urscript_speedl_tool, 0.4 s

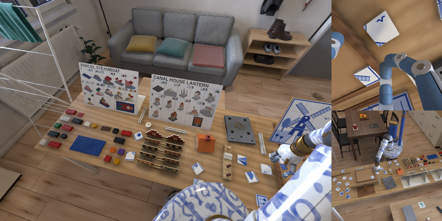R 564 709 201, 2 100 -1, -21 1 98, 40, tips 0 -71 147, 6 2 145, -7 2 146. Base. Head 45 54. Camera 788, 0 81 59, 100 0 0

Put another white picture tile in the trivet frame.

speedl(in_tool([0.276, 0.078, -0.022, -0.01, -0.01, -1.15]), a=5)
rq_move(211)
set_thumb([0.000, 0.000, 0.000])
set_index([0.000, 0.000, 0.000])
set_middle([0.000, 0.000, 0.000])
set_base([0.000, 0.000, 0.000])
set_head([0.00, 0.00])
